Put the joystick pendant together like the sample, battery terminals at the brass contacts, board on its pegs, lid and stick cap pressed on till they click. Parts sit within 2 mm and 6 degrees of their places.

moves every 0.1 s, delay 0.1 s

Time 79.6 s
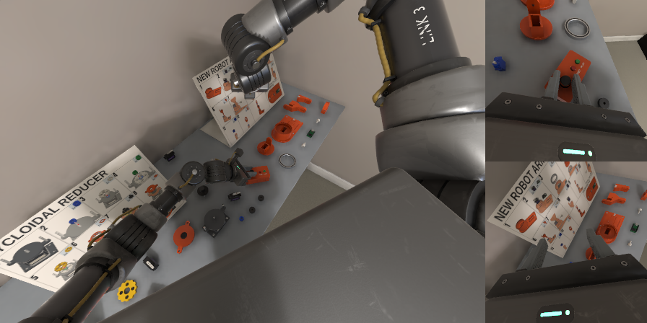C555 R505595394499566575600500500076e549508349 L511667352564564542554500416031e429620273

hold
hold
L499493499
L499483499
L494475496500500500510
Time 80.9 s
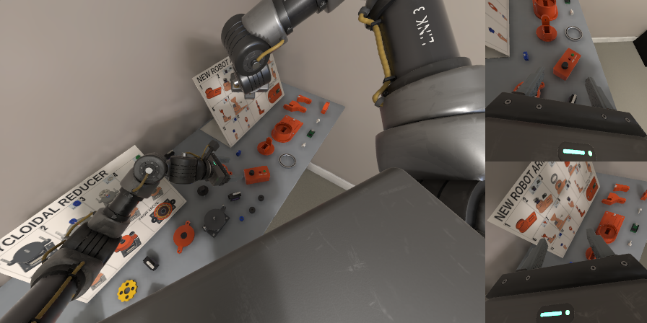C555 R505595395499566575600500500076e549508349 L491642340564564542555501416079e407618268

L495496497
hold
hold
hold
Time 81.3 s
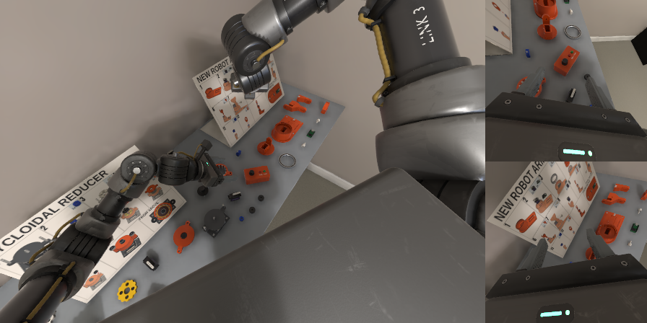C555 R505595394499566575600500500076e549508349 L488639337564564542554500416079e404617267

hold
hold
hold
hold
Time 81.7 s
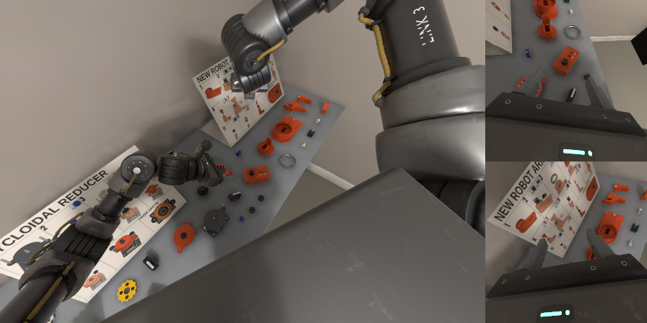C555 R505595394499566575600500500076e549508349 L488639337564564541554500416079e404617267

hold
hold
hold
hold
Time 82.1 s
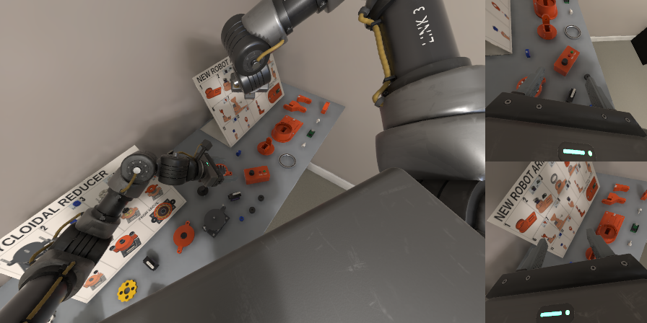C555 R505595394499566575600500500076e549508349 L488639337564564541554500416079e404617267

done
